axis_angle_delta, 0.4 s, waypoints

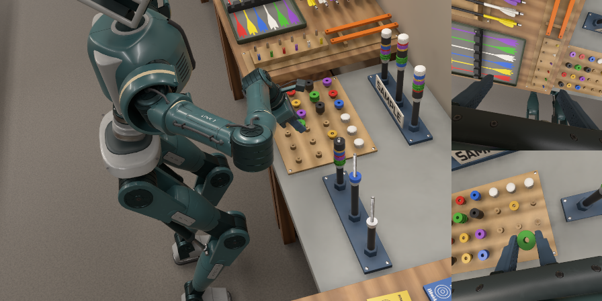R 402 -192 910, 48 2 -88, 0 -100 -2, 29. L 508 302 1176, 0 0 -100, 0 -100 0, 110. Base. Camera 139 -1327 2049, 3 70 -72, 97 -20 -16

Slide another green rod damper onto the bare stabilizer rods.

right position: 2.8 -12.3 8.4; rotation: -0.91 -0.41 -0.01 0.7; gripper: 2.6
left position: 0.0 0.0 0.0; rotation: 0.63 -0.33 0.70 0.1
base: 0.0 0.0 0.0
